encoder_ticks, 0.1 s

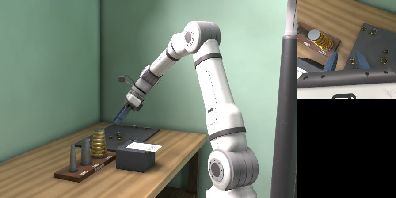R joints 41 21 99 43 56 85, 563 -276 135, 51 30 -80, 50 -87 0, 48. Torso joints 359. Base. Camera -77 1003 465, 36 -92 -17, -93 -37 2
2520,2288,3176,2540,2680,3011,48,359,0,0,2048

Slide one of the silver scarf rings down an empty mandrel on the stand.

2566,2317,3183,2584,2630,2993,47,359,0,0,2048
